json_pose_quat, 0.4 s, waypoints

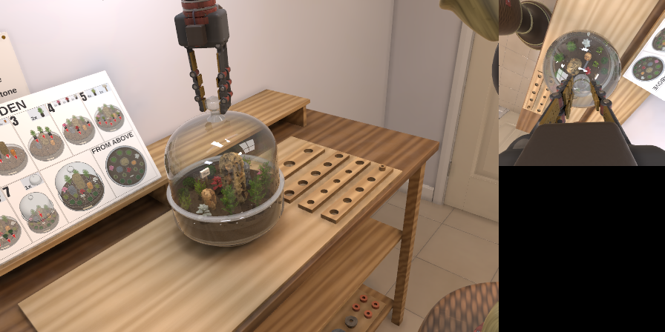R 632 -280 333, 0 0 -100, 99 17 0, 36. Camera 223 422 644, 38 -77 -51, -92 -39 -9
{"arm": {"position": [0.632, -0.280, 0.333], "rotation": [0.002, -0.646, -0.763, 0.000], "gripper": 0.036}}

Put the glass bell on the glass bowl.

{"arm": {"position": [0.631, -0.280, 0.331], "rotation": [0.003, -0.646, -0.763, 0.000], "gripper": 0.000}}
